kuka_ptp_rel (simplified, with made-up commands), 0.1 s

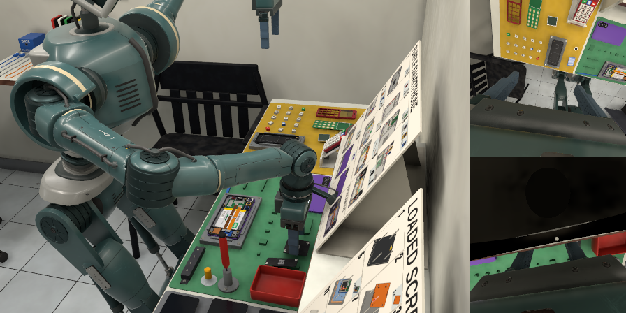R joints 83 29 -97 78 -94 78 -130, 532 -148 30, -1 0 -100, 0 -100 0, 57. L joints -12 122 30 110 125 -92 33, 365 337 320, 0 0 -100, 0 -100 0, 110. Torso joints 367. Base. Camera 698 -992 759, -28 81 -51, 95 29 -7

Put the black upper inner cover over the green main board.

R: PTP_REL {A1 -0.14, A2 -0.04, A3 -0.07, A4 -0.10, A5 -0.07, A6 -0.16, A7 -0.04}
